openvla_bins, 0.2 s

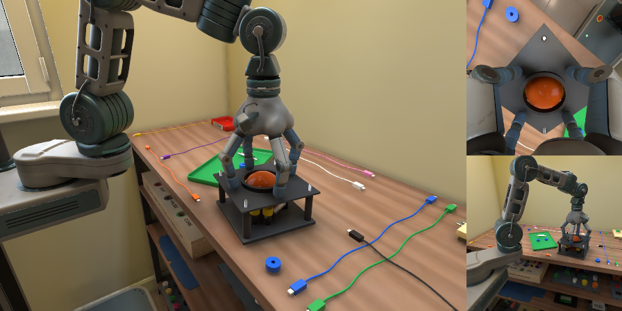R 59 38 557, 3 92 39, -37 -35 86, 106, tips 0 -63 157, 62 0 157, 0 62 158, -62 0 158. Base. Camera 345, -3 -92 -38

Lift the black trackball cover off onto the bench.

128 128 128 128 128 128 155 128 133 128 123 128 128 128 123 128 133 128 128 128 128 128
